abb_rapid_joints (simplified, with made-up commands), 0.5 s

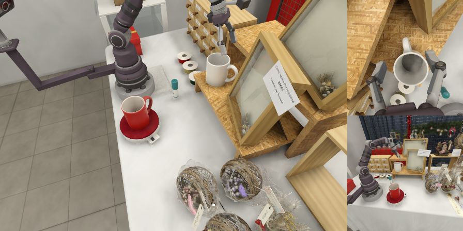R joints -65 30 1 62 23 65 4, 193 318 244, 28 26 -92, 64 -76 -2, 64. Camera 686 15 588, -63 13 -77, 29 95 -8
MoveAbsJ [-65.3,30.4,1.2,62.5,22.6,64.7,3.9], v10, fine, tool0;
g_MoveTo 64.4;

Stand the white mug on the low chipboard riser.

MoveAbsJ [-65.8,30.0,0.6,61.9,22.8,65.7,3.6], v10, fine, tool0;
g_MoveTo 91.6;
